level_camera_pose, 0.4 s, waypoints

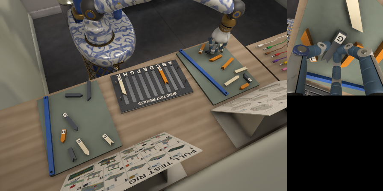R 406 714 711, -1 100 3, 45 3 -89, 9, tips 0 -18 146, 6 8 142, -5 8 142. Base. Camera 751, 2 87 50, 100 -3 0
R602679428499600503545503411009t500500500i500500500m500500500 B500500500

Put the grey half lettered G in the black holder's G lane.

R597669425499600503545503411000t500523487i485486488m516486487 B501501500
